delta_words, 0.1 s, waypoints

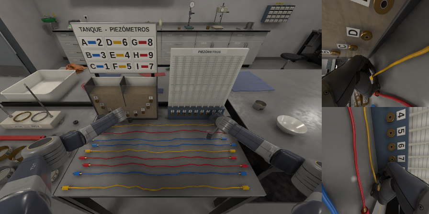R 372 622 534, 56 78 26, -42 -1 91, 0, tips 17 36 106, 18 59 107, 6 43 74, -10 40 66, -21 39 60. L -372 622 500, -55 79 -26, 44 1 -90, 0, tips 17 -36 106, 18 -59 107, 6 -44 74, -10 -40 66, -21 -39 60. Base. Head 0 41. Camera 622, 0 66 75, 100 0 0

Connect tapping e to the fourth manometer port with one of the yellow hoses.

R down 6 near 2 tipaway 0 open 1t500497501i500496501m500500499r500500500l500500500 L right 2 down 5 near 1 tipnear 1 close 1t503483490i503516490m500500497r500500497l500500498 B500500499 E499500
